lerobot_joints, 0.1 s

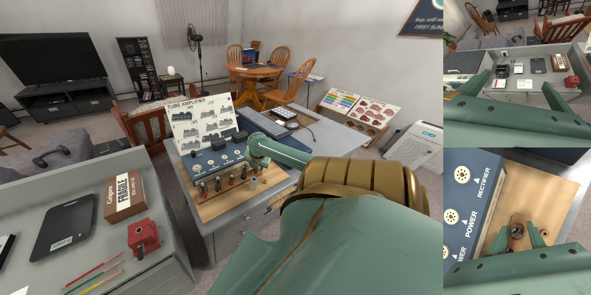R joints -20 52 20 113 70 -110 120, 315 -554 65, 8 -34 -94, -98 -20 -1, 40. L joints 14 83 57 120 -119 115 -42, 373 426 559, 82 -18 -55, -40 -86 -32, 110. Torso joints 319. Base. Head -50 40. Camera 128 -65 605, 49 -59 -64, -77 -64 0
{"right_j1.pos": -19.5, "right_j2.pos": 52.3, "right_j3.pos": 20.4, "right_j4.pos": 113.4, "right_j5.pos": 70.4, "right_j6.pos": -109.9, "right_j7.pos": 120.2, "right_grip.pos": 36, "left_j1.pos": 13.6, "left_j2.pos": 82.8, "left_j3.pos": 57.4, "left_j4.pos": 120.3, "left_j5.pos": -119.3, "left_j6.pos": 115.2, "left_j7.pos": -42.3, "left_grip.pos": 100, "t1.pos": 319.1, "forward.pos": 0.0, "left.pos": 0.0, "turn_left.pos": 0.0, "pan.pos": -50.0, "tilt.pos": 40.0}

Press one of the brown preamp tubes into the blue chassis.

{"right_j1.pos": -19.6, "right_j2.pos": 52.2, "right_j3.pos": 20.5, "right_j4.pos": 113.5, "right_j5.pos": 70.3, "right_j6.pos": -109.7, "right_j7.pos": 120.2, "right_grip.pos": 36, "left_j1.pos": 13.6, "left_j2.pos": 82.8, "left_j3.pos": 57.4, "left_j4.pos": 120.3, "left_j5.pos": -119.3, "left_j6.pos": 115.2, "left_j7.pos": -42.3, "left_grip.pos": 100, "t1.pos": 319.1, "forward.pos": -0.1, "left.pos": 0.2, "turn_left.pos": 0.0, "pan.pos": -50.0, "tilt.pos": 40.0}
